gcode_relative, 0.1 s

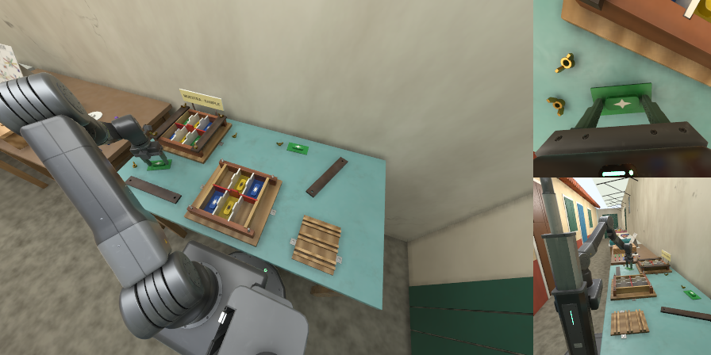R 556 -383 20, 0 0 -100, -88 -47 0, 71. Base. Head -68 56. Camera -141 -68 710, 20 -52 -83, -93 -37 0

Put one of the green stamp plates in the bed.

G91 G1 X-0.4 Y0.4 Z0.3 A0.0 B0.0 C0.0 S27.1
